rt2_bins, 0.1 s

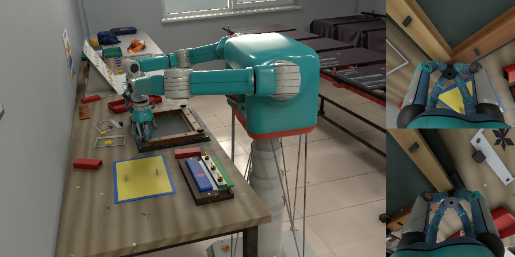R 523 -360 51, 0 0 -100, 34 -94 0, 20, tips 0 -15 122, 17 0 122, 0 19 122, -17 0 123. L 486 -53 49, 1 0 -100, -96 -26 -1, 20, tips 0 16 122, 18 0 122, 0 -17 122, -15 0 122. Base. Camera 428 1283 672, -9 -91 -41, -99 13 -6

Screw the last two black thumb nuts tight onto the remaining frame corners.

0 128 128 128 128 127 82 245 128 128 128 128 128 128 128 128 128 128 128 128 128 128 127 127 128 83 244 128 128 128 128 128 128 128 128 128 128 128 128 128 128 128
